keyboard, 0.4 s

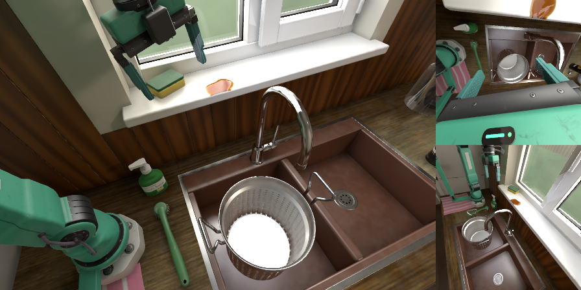R -91 194 344, 17 98 12, 77 -21 60, 110. Camera 787, -5 76 65, 100 6 0

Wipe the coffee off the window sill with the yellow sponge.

> a13 f9 w35 k6 q46 l7
